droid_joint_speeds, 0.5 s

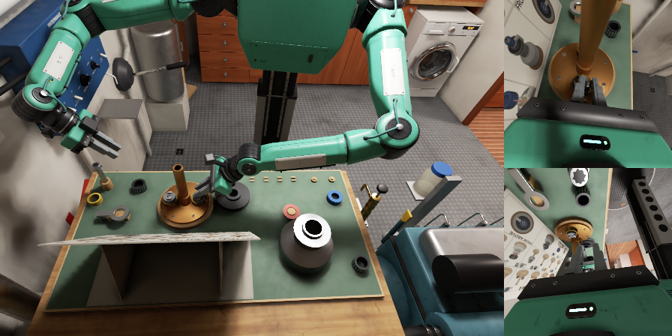R joints 13 78 -21 94 -63 84 -94, 461 -477 1098, -8 63 -77, -99 -13 0, 20. L joints 66 6 -102 87 -120 30 9, 490 -237 984, 9 -71 -69, -99 -13 1, 14. Torso joints 834. Base. Camera 980 -78 1685, -65 0 -76, -7 100 6

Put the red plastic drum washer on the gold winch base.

[-0.47, 0.29, -0.04, 0.58, 0.10, -0.84, 0.29, 0.33, 0.22, 0.32, -0.04, 0.46, 0.21, 0.11, -0.12, 0.85, 0.002, 0.000, 0.000, 0.000]
